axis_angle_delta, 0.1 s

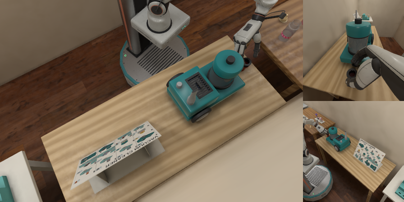R 655 88 116, 55 -20 -81, -35 -94 0, 68, tips 21 22 177, 34 111 178, 9 112 178, -14 57 94, -30 55 84. Base. Camera 715 -697 1133, -26 22 -94, 73 69 -4

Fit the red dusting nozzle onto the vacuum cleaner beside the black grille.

position: 0.0 0.0 -1.6; gripper: 6.8; thumb: 0.0 0.0 0.0; index: 0.0 0.0 0.0; ring: 0.0 0.0 -0.1; little: 0.0 0.0 0.0
base: 0.0 0.0 0.0
